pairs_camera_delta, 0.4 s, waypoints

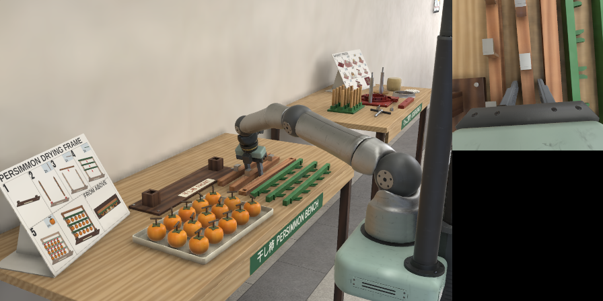R 113 85 2093, 19 79 58, 87 13 -47, 41. Base. Camera 714, 0 -96 -29

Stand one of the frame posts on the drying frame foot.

position x=+0 y=+1 z=+0 rotation rx=-0.9 ry=-0.2 rz=+0.6 grip=-40 | base forward=+0 left=+0 turn_left=+0.0
